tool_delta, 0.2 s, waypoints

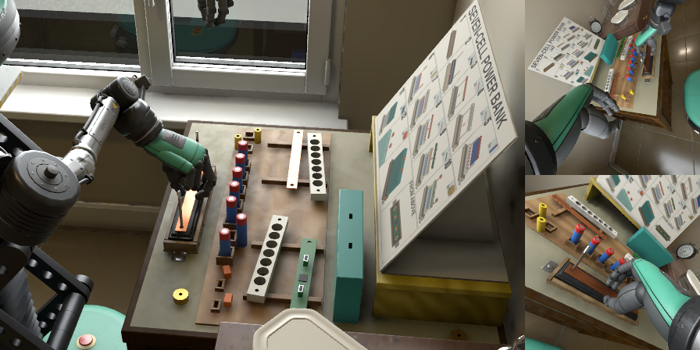R -125 866 1072, 5 100 -2, 99 -5 -12, 18, tips 15 30 124, 24 63 125, 7 63 126, -10 43 56, -22 42 51. L -103 691 1403, 0 100 0, -54 0 84, 13, tips 15 -33 124, 24 -61 126, 6 -61 125, -10 -41 66, -22 -39 59. Base. Camera 1714, 0 61 79, 100 0 0

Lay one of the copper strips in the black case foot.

R499500487500500500505t500497500i500503500m500504500r500500501l501500500 L500500500500500500501t500500500i500499500m500500500r500500500l500500500
